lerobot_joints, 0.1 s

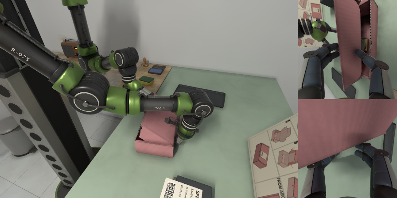R joints -16 33 52 -1 -99 -76, 578 7 43, -21 58 -79, 12 82 56, 35, tips 0 -26 145, 12 26 147, -12 25 146. L joints -30 -10 124 5 -108 13, 437 17 142, 64 -29 -71, -70 16 -69, 38, tips 0 27 144, 12 -29 146, -12 -27 146. Torso joints 701. Base. Camera 580 -496 588, -21 78 -59, 97 23 -4
{"right_j1.pos": -15.9, "right_j2.pos": 32.9, "right_j3.pos": 51.9, "right_j4.pos": -0.8, "right_j5.pos": -99.2, "right_j6.pos": -76.0, "right_grip.pos": 28, "right_thumb_x.pos": 0.0, "right_thumb_y.pos": -26.3, "right_thumb_z.pos": 145.3, "right_index_x.pos": 11.5, "right_index_y.pos": 25.9, "right_index_z.pos": 146.5, "right_middle_x.pos": -11.5, "right_middle_y.pos": 25.5, "right_middle_z.pos": 146.3, "left_j1.pos": -29.8, "left_j2.pos": -9.9, "left_j3.pos": 123.7, "left_j4.pos": 5.2, "left_j5.pos": -108.3, "left_j6.pos": 13.4, "left_grip.pos": 30, "left_thumb_x.pos": 0.0, "left_thumb_y.pos": 27.2, "left_thumb_z.pos": 144.5, "left_index_x.pos": 11.5, "left_index_y.pos": -28.8, "left_index_z.pos": 145.5, "left_middle_x.pos": -11.5, "left_middle_y.pos": -26.6, "left_middle_z.pos": 145.9, "t1.pos": 701.2, "forward.pos": 0.0, "left.pos": 0.0, "turn_left.pos": 0.0}

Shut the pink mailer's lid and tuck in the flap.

{"right_j1.pos": -15.9, "right_j2.pos": 32.9, "right_j3.pos": 51.9, "right_j4.pos": -0.9, "right_j5.pos": -99.2, "right_j6.pos": -76.1, "right_grip.pos": 27, "right_thumb_x.pos": 0.0, "right_thumb_y.pos": -26.3, "right_thumb_z.pos": 145.3, "right_index_x.pos": 11.5, "right_index_y.pos": 25.5, "right_index_z.pos": 146.2, "right_middle_x.pos": -11.5, "right_middle_y.pos": 25.6, "right_middle_z.pos": 146.3, "left_j1.pos": -30.8, "left_j2.pos": -13.4, "left_j3.pos": 122.9, "left_j4.pos": 4.5, "left_j5.pos": -101.7, "left_j6.pos": 13.7, "left_grip.pos": 18, "left_thumb_x.pos": 0.0, "left_thumb_y.pos": 24.2, "left_thumb_z.pos": 144.4, "left_index_x.pos": 11.5, "left_index_y.pos": -24.8, "left_index_z.pos": 145.5, "left_middle_x.pos": -11.5, "left_middle_y.pos": -23.5, "left_middle_z.pos": 145.9, "t1.pos": 701.0, "forward.pos": -0.1, "left.pos": 0.1, "turn_left.pos": 0.0}
